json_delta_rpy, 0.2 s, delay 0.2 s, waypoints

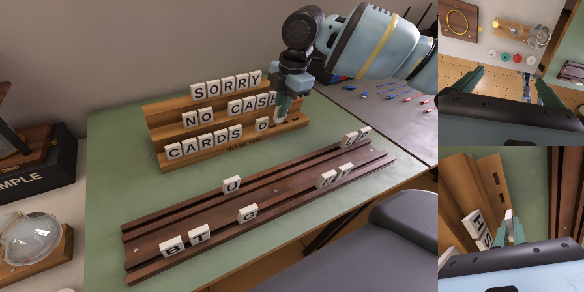R 544 -377 956, 0 0 -100, -100 1 0, 11. L 403 381 1117, 0 0 -100, 0 -100 0, 110. Base. Head -24 46. Camera 195 -33 1291, 63 -28 -72, -41 -91 0

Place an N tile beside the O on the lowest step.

{"right": {"position": {"x": 12.8, "y": 5.1, "z": -14.8}, "rotation": {"roll": -0.2, "pitch": 0.0, "yaw": 0.5}, "grip": 0.00}, "left": {"position": {"x": -0.3, "y": 0.0, "z": 0.3}}, "base": {"forward": 0.1, "left": 0.3, "turn_left": 0.0}}
